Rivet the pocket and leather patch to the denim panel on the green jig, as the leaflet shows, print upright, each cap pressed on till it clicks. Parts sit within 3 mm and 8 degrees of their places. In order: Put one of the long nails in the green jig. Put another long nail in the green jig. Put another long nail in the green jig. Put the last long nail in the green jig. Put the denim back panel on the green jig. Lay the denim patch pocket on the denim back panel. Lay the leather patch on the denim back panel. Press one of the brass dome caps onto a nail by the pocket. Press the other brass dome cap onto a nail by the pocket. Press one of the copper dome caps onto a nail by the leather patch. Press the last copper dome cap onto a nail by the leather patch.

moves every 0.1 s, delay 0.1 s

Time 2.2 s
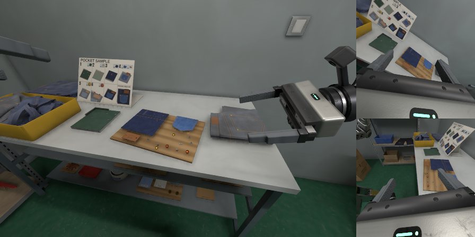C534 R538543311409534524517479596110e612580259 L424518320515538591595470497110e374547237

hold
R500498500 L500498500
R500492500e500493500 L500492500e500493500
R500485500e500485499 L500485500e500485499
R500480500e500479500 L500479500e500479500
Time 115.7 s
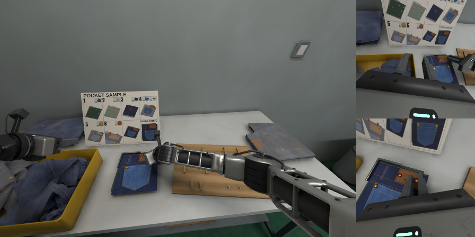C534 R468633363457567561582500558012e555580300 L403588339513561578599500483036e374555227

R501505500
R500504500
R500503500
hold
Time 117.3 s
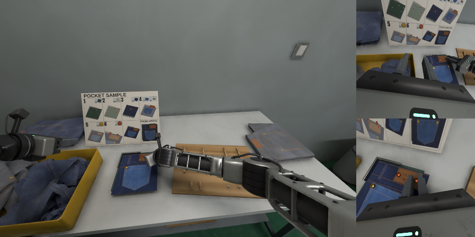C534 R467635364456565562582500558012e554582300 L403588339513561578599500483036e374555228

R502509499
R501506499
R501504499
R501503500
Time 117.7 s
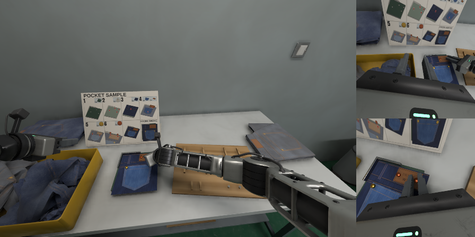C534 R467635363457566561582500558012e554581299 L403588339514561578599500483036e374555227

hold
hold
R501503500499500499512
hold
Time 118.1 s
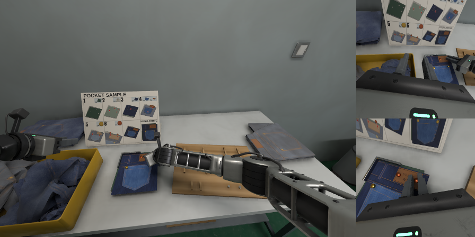C534 R467635363457566561582500558012e554581300 L403588339514561578599500483036e374555227

R501502500500500500500
hold
R501495498
R503484495
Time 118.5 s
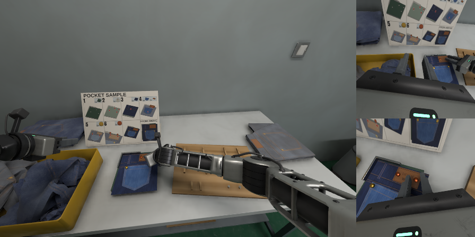C534 R468636363457567561582500558024e554581300 L403588339513561578599500483036e374555227

R505476494497500498500
R506477493493500495500
R506480491490500493500
R506481490488500492500
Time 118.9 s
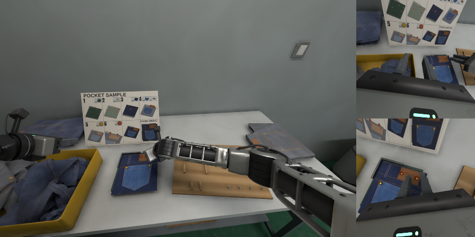C534 R470626360460573556582500558024e558577302 L403588339514561578599500483036e374555227

R507481491488500491500
R506482491489500491500
R504486493492500494500
R502494497496500498500
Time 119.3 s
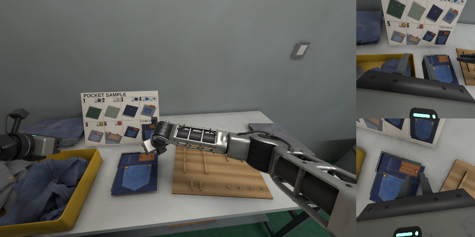C534 R473618356470585543582500558024e557568307 L403588339513561578599500483036e374555227

hold
R500501500
hold
hold
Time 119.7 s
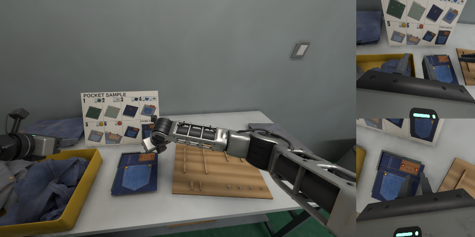C534 R473617356471586541582500558024e557567308 L403588339513561578599500483036e374555227

hold
hold
hold
hold
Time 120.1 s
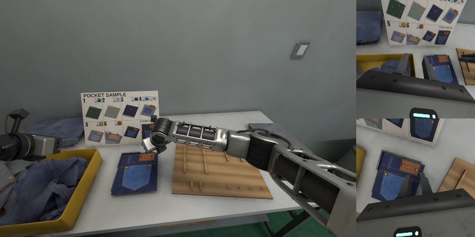C534 R473618356471586541582500558024e556567308 L403588339513561578599500483036e374555227

hold
hold
hold
hold
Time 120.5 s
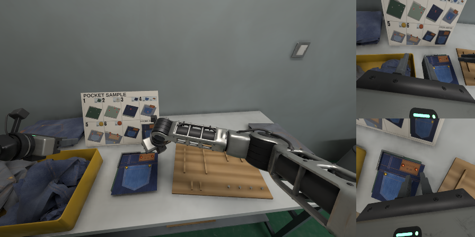C534 R473618356471586541582500558024e556567308 L403588339514561578599500483036e374555227

done
